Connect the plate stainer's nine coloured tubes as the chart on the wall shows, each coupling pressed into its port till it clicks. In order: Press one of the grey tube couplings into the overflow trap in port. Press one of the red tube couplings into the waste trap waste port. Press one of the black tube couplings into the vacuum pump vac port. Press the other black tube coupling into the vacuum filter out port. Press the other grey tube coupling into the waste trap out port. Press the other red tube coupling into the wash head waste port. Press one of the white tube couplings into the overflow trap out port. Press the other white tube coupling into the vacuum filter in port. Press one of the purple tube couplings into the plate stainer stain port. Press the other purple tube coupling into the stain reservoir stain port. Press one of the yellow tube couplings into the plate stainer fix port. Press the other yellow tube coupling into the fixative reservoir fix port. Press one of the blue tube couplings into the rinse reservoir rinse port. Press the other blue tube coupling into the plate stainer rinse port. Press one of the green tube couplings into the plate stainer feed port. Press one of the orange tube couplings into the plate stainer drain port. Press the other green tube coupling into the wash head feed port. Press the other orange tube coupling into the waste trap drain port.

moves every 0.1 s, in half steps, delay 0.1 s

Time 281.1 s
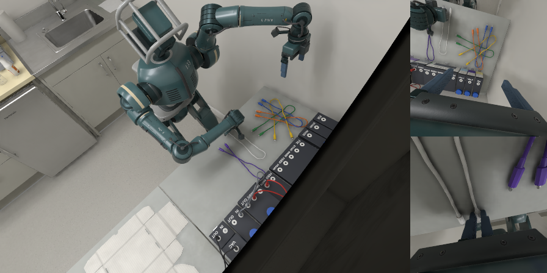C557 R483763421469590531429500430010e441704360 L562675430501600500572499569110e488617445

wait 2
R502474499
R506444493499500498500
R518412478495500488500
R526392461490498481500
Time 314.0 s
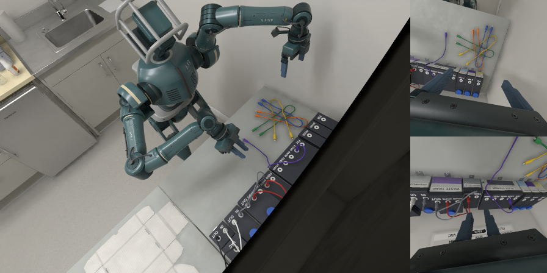C557 R499707351555579473546499589025e401680335 L562675430501600500572500569110e488617445

R433496473502510509500
R465500485
R487500495501502502500
hold
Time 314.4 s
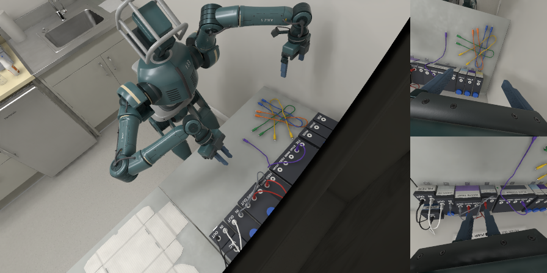C557 R487706346550582471551500586025e394680334 L562675430501600500572500569110e488617445

hold
hold
B499497500
B499491500
B500484500
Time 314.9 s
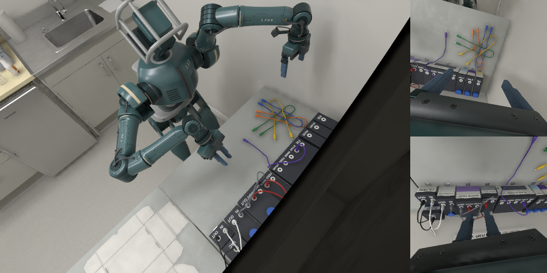C557 R487706346549582471551500586025e392679333 L562675430501600500572500569110e487617444

R499502498 B501478500
B500473500
B500469500
B500466501
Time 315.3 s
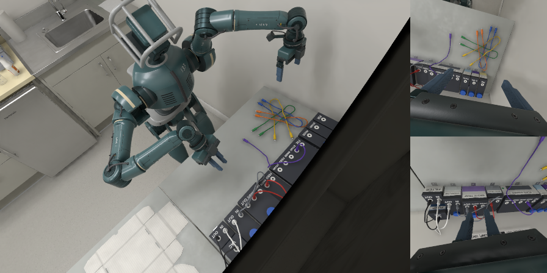C557 R480706339549582471551500586025e385680326 L555675423501600500572500569110e479617437

B500464501
B500464500
B500465500
B500467500
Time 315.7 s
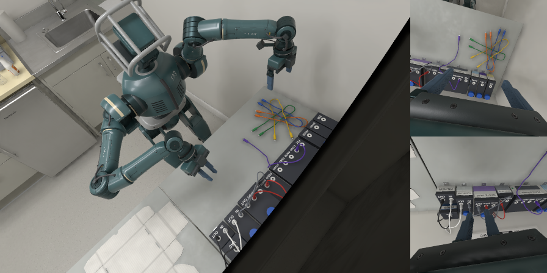C557 R469706329549582471551500586025e374680315 L544675413501600500572499569110e469617426

B500471500
B500476500
B500481500
B500487500
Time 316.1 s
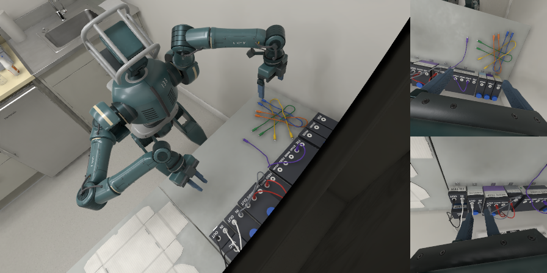C557 R461706320549582471551500586025e367680308 L536675405501600500572499569110e461617419

hold
hold
hold
hold
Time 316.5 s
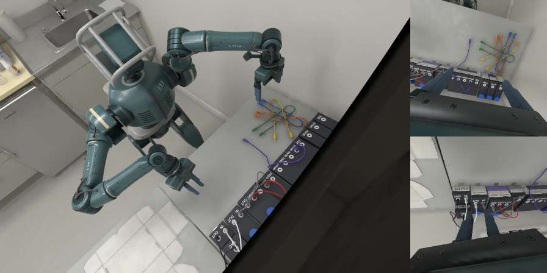C557 R460706319549582471551500586025e366680307 L534675403501600500572499569110e460617418

hold
hold
hold
L486524497505500505460
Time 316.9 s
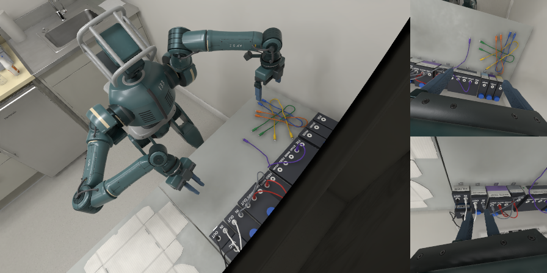C557 R459706319549582471551500586025e366680307 L534675403501600500572500569110e460617418

L471552493510498511460
L458586487518498519460e502530466
L452608484525496525460e518536468
L452622484526496527460e533544467
